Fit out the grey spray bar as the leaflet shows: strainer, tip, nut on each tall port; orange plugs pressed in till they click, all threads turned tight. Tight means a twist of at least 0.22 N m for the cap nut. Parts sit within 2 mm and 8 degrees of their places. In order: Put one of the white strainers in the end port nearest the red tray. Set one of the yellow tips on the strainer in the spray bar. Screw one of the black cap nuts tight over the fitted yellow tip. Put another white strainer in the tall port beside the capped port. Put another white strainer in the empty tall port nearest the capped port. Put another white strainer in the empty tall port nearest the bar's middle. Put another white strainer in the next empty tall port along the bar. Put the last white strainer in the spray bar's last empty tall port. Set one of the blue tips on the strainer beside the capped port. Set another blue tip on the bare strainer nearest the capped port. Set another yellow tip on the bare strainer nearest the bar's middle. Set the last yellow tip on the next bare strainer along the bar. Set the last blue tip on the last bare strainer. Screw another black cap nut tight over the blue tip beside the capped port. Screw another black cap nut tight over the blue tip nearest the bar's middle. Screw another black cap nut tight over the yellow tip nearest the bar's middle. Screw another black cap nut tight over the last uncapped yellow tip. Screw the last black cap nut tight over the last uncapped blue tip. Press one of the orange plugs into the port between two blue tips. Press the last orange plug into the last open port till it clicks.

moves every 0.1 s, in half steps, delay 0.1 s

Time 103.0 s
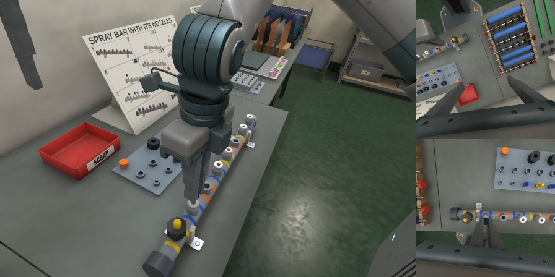C538 R499588319500600500553500585012e541486383 L431538306500600500437500422128e435485223

R503516500
R502512501
R502510501
R503508500
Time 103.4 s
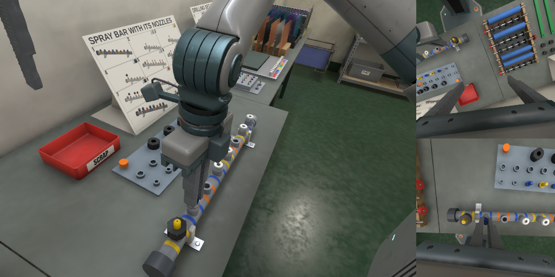C538 R499592319500600500553500585012e540488383 L432538306500600500437500422128e435485223

R503504500
hold
hold
R503500500500500500512
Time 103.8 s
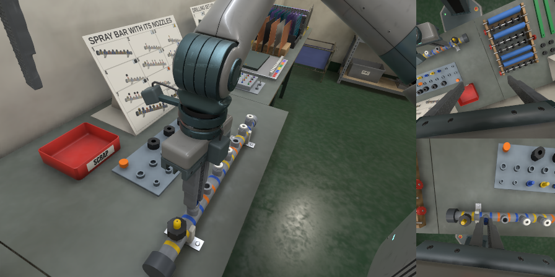C538 R499593319500600500553500585012e540488383 L432538306500600500437500422128e435485223

hold
hold
R502498501
R502496501
R502486501
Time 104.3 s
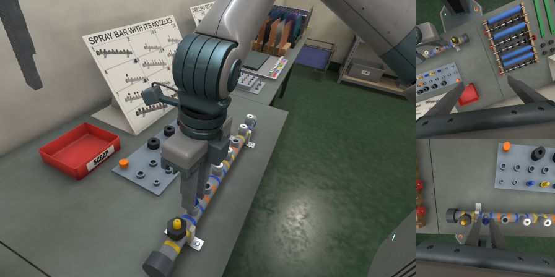C538 R499593319500600500553500585024e539488383 L432538306500600500437500422128e435485223

R502472501
R502456504
R500442513
R495436536
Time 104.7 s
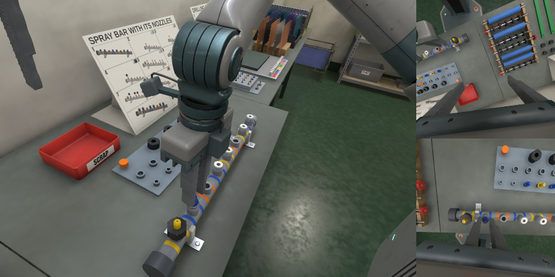C538 R498588319500600500553500585024e541487384 L432538306500600500437500422128e435485223

R489440564500500500503
R484454591e559500545
R479472610e558512549
R476496620
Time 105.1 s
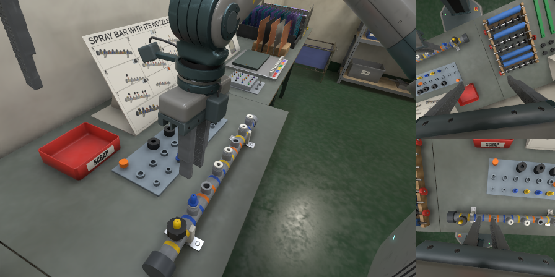C538 R496580330500600500553500585027e549484388 L432538306500600500437500422128e435485223

R475516622
R476536620
R478550614
R482560602
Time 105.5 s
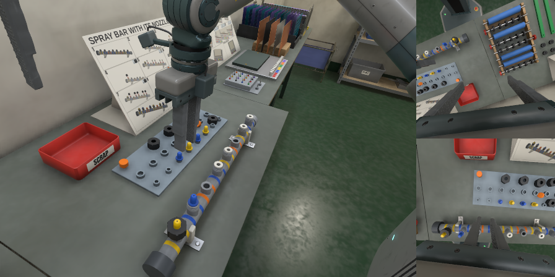C538 R492582350500600499553501585027e557489397 L432538306500600500437500422128e435485223

R483564588
R488562569
R492558550
R494548531e494528508
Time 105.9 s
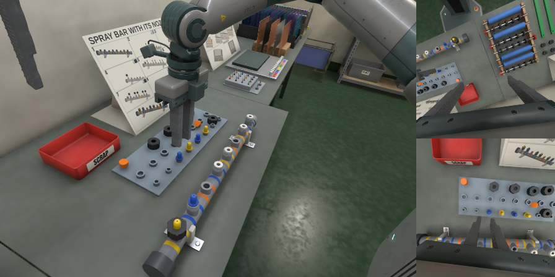C538 R489593364500600499553500585027e560498403 L432538306500600500437500422128e435485222

R498538516
R500522507
hold
hold
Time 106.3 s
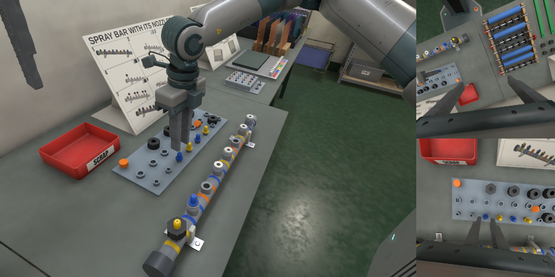C538 R488599367500600500553500585027e559502404 L432538306500600500437500422128e435485222

R503500500
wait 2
R501508498
R501516498
R501522498
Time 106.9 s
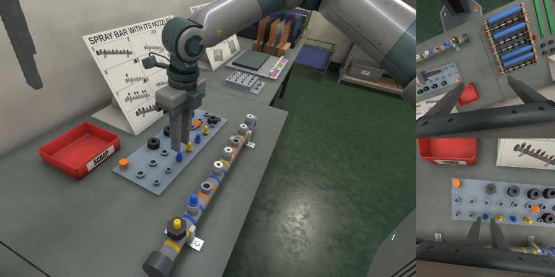C538 R488600367500600500553500585027e559502404 L432538306500600500437500422128e435485222

R501524498
R501526498
R501526498
R501526498
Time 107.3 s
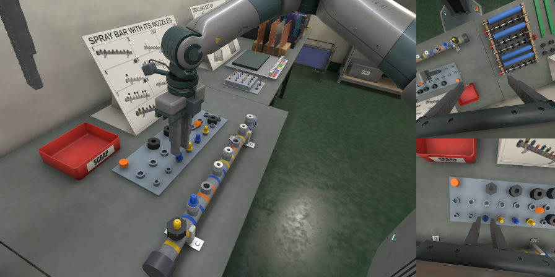C538 R488604367500600500553500585027e558505404 L432538306500600500437500422128e435485223

R503524500
R503520500
R503512500
R501506498
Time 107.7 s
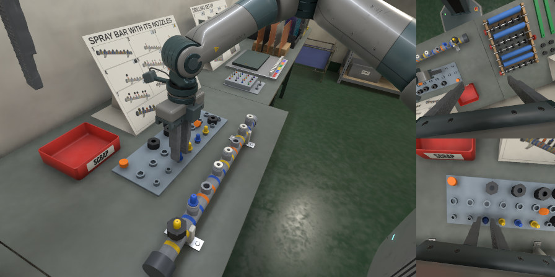C538 R488608367500600500553500585027e557507405 L432538306500600500437500422128e435485223

hold
hold
R503498500500502500473
hold
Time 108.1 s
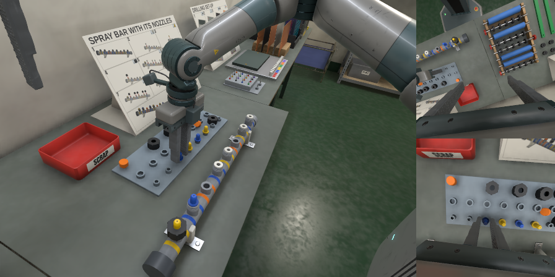C538 R488609367500600500553500585027e557508405 L432538306500600500437500422128e435485223

R503498500
hold
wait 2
R501486498
R503470500
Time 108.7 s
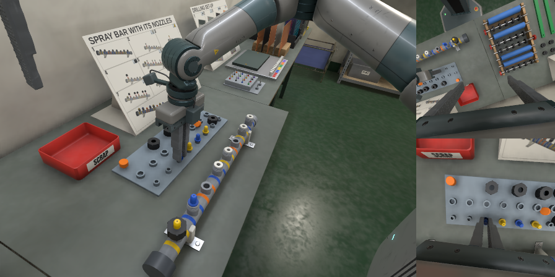C538 R488609367500600500554500584012e557508405 L432538306500600500437500422128e435485222

R504448498
R508432496
R521416483
R540408468e529440492
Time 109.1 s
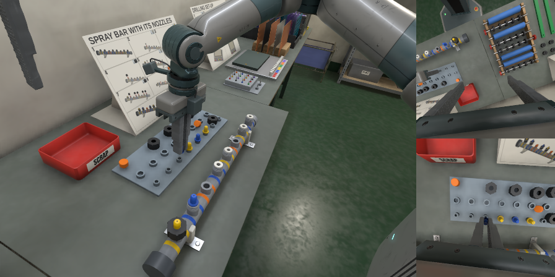C538 R489601366500600500554500584012e559504405 L432538306500600500437500422128e435485222

R559402452
R575404439
R581418433
R584438433
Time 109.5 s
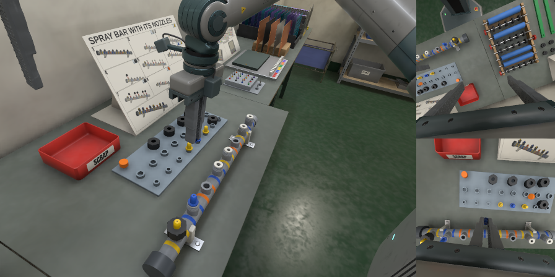C538 R498585359499600500554500584012e565494403 L432538306500600500437500422128e435485222

R577466438
R566490447e513478493
R548510461
R529520475
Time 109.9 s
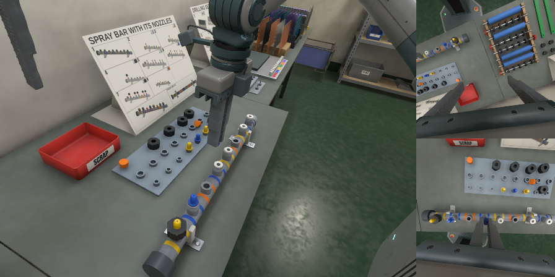C538 R510580349499600500554500584012e571487402 L432538306500600500437500422128e435485223

R517518488
hold
hold
hold
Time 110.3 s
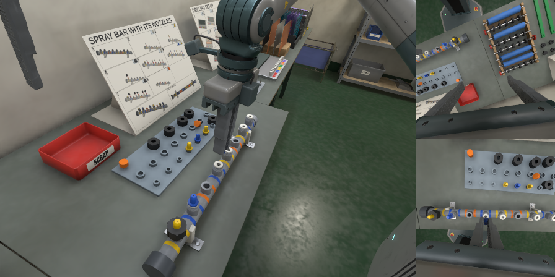C538 R512583347500600500554500584012e570487402 L432538306500600500437500422128e435485223

hold
R501512498
R500526500
R502536501
R503536500
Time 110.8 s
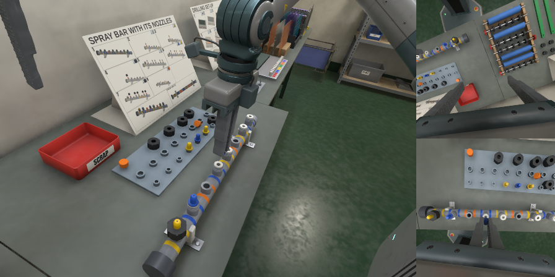C538 R512584347500600500554500584012e569488402 L432538306500600500437500422128e435485223

R503530500
R501524498
R501518498
R501514498
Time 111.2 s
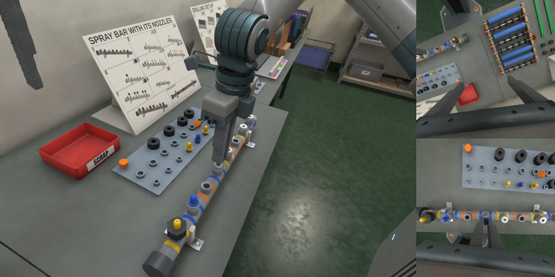C538 R512590347500600500554500584012e568491403 L432538306500600500437500422128e435485223

R503512500
R502510501
hold
hold
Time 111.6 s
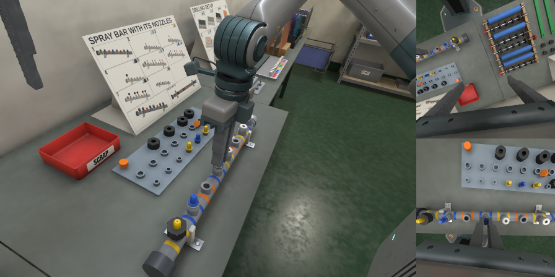C538 R512592347500600500554500584012e567493404 L432538306500600500437500422128e435485223

hold
R501498498500500500512
hold
hold
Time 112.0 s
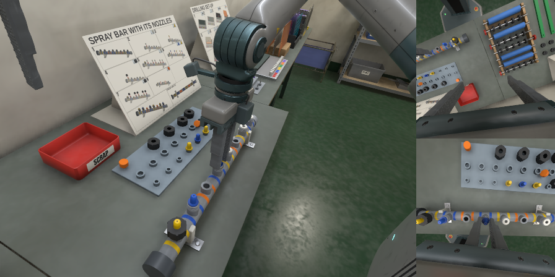C538 R512593347500600500554500584024e567493404 L432538306500600500437500422128e435485223

hold
R503496500
R503486500
R502470501
R497452508
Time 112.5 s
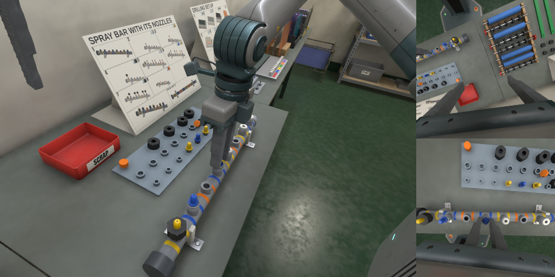C538 R512591347500600500554500584024e567492404 L432538306500600500437500422128e435485223

R489438517e524472495
R474440543e527480501
R459454570500500500503
R446490594
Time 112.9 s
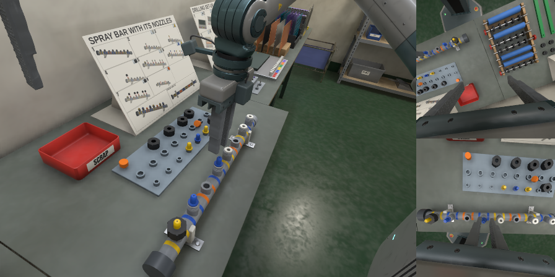C538 R509583351500600500554500584025e571488403 L432538306500600500437500422128e435485223

R439524607
R443552605
R448564594
R460566572e479548511
